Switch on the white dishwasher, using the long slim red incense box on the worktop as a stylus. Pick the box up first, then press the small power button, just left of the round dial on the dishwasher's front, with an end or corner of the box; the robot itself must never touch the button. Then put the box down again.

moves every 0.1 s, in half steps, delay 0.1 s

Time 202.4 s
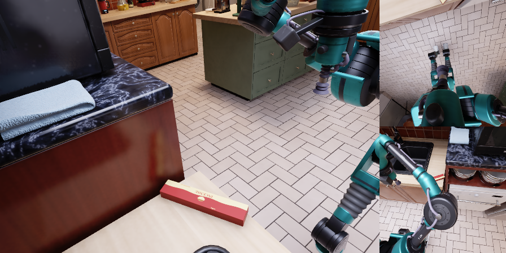C533 R550549344500600500442500581040e540526409

hold
R496502498500504500500
R486512489500516498500
R467528476498538494500
R444548463498562490500
R424570456498584490500e485526479
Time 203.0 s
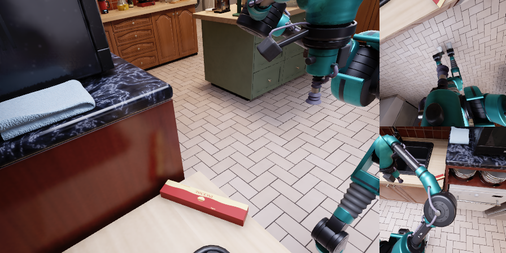C533 R543555339504600499467502594040e538529407

R408588458500600492500e483532477
R396602465504610494500e481540475
R389614479506612498500e483540475
R394614493506606502500e485538479
R404604506508596506500
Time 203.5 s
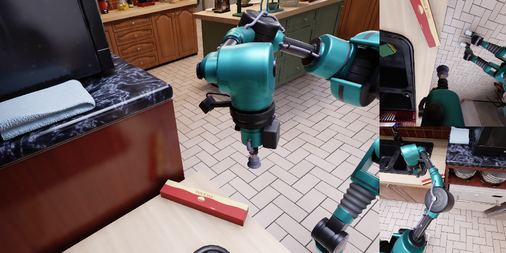C533 R515583332507600497562498578040e533539400

R419588512508578510500
R443566513506556510500
R468536509502532506500
R488512503500514504500
R498504502
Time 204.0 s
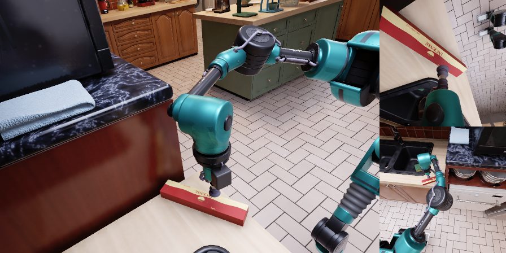C533 R502598334500600500591500542040e531546397

hold
hold
R500510500500498500460
R502522500500496500500
R502530500
R500530500
